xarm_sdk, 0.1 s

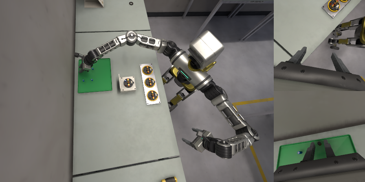R 654 -545 50, 55 -31 -78, -49 -87 0, 30. L 379 306 177, 0 -42 -91, -100 -1 0, 84. Base. Camera 700 61 953, -29 -21 -93, -77 63 10
right.set_servo_cartesian([653.6, -544.6, 49.6, -179.9, -39.2, -29.2])
right.set_gripper_position(235)
left.set_servo_cartesian([378.8, 306.0, 177.3, -179.9, -24.8, -89.7])
left.set_gripper_position(648)
base.move(0.0, 0.0, 0.0)

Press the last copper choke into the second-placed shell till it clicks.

right.set_servo_cartesian([654.5, -543.9, 48.2, -179.5, -39.0, -29.4])
left.set_servo_cartesian([378.9, 305.9, 177.2, -180.0, -24.8, -89.7])
base.move(0.1, -0.1, 0.0)
